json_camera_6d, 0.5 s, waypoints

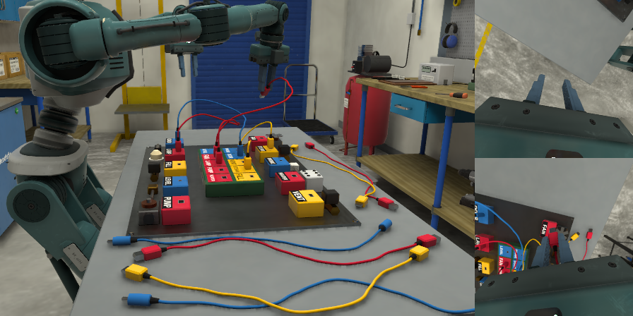R 83 -211 1272, -10 91 40, 82 -15 55, 18. L -175 -308 1566, 9 99 6, -89 11 -43, 36. Base. Camera 336, 0 -96 -27
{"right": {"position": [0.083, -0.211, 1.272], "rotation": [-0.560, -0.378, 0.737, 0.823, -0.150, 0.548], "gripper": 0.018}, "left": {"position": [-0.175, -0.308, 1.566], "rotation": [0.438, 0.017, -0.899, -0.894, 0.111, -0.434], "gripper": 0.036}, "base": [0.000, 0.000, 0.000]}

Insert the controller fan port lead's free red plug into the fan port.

{"right": {"position": [0.066, -0.153, 1.268], "rotation": [-0.886, 0.033, 0.463, 0.442, -0.244, 0.863], "gripper": 0.000}, "left": {"position": [-0.175, -0.308, 1.566], "rotation": [0.437, 0.018, -0.899, -0.895, 0.108, -0.433], "gripper": 0.036}, "base": [0.000, 0.000, 0.000]}
